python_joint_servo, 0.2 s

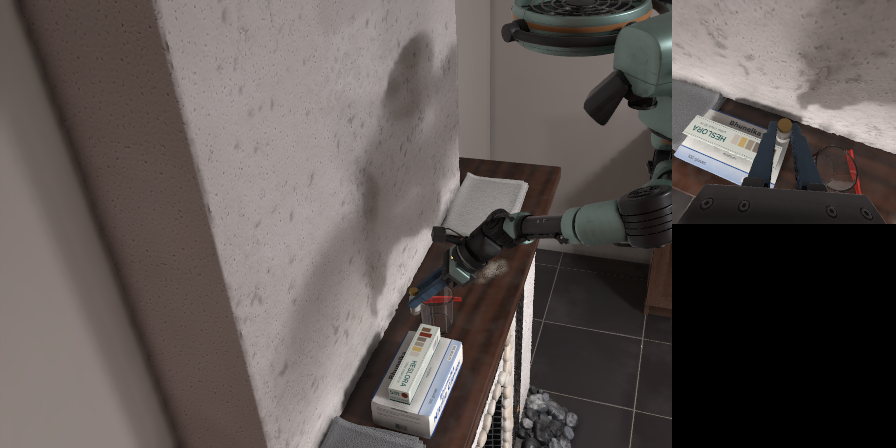R joints -42 106 113 123 141 41 -82, 536 -164 171, 62 -36 -69, -50 -87 0, 19. Torso joints 824. Camera 990 859 1096, -24 -80 -54, -93 36 -12
arm.servo_j([-0.742, 1.855, 1.965, 2.145, 2.469, 0.707, -1.437])
arm.gripper.move(0.019)
torso.move(0.824)

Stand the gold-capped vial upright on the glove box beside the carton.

arm.servo_j([-0.760, 1.866, 2.021, 1.993, 2.391, 0.528, -1.299])
arm.gripper.move(0.016)
